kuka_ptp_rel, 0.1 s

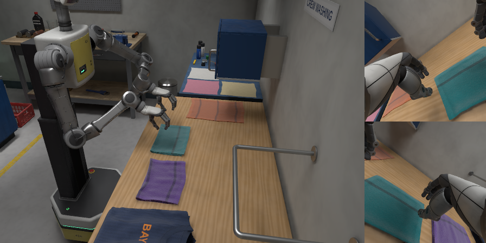R joints 9 14 -37 118 -20 -75 43, 574 -125 936, 31 0 -95, 95 0 31, 36, tips 14 25 134, 25 77 135, 6 77 135, -12 77 132. L joints 42 40 -79 120 -8 -85 93, 573 82 938, 31 0 -95, -95 1 -31, 36, tips 14 -25 134, 24 -76 135, 6 -76 135, -12 -77 132. Torso joints 825. Base. Camera 866 -1422 1749, -12 85 -51, 99 14 1

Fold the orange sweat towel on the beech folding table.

R: PTP_REL {A1 -0.10, A2 0.10, A3 0.08, A4 0.12, A5 0.08, A6 0.07, A7 -0.01}
R: GRIP(35.9)
L: PTP_REL {A1 0.05, A2 -0.15, A3 -0.04, A4 0.01, A5 -0.01, A6 -0.20, A7 -0.04}
L: GRIP(35.8)
SET_base({forward 7.6, left 22.4, turn_left -0.01})
